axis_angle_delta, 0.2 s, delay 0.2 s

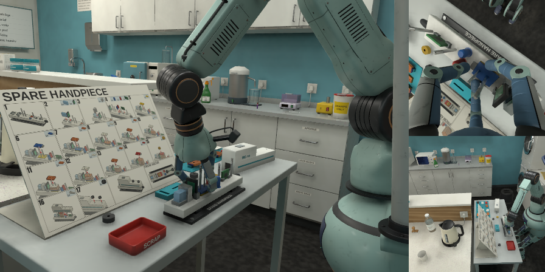R 318 190 55, -1 -41 -91, -2 91 -41, 33, tips 0 -22 145, 23 11 146, -23 10 146. Base. Camera -75 800 327, 53 -82 -22, -83 -55 4

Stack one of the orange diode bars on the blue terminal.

position: 1.1 -1.3 5.7; rotation: 1.00 0.02 0.04 1.1; gripper: 4.2; thumb: 0.0 -0.6 0.2; index: 0.2 0.3 0.1; middle: -0.2 0.4 0.1
